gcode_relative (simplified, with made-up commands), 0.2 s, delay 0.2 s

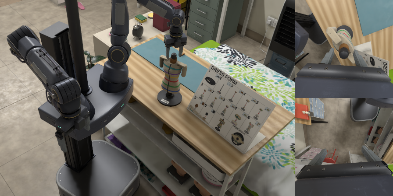R 323 -399 433, 0 0 -100, 0 100 0, 110. L 280 394 316, 0 -1 -100, 67 74 0, 60. Base. Camera 926 -892 1320, -39 62 -68, 83 55 3

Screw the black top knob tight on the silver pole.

T2 G91 G1 X0.6 Y0.2 Z33.2
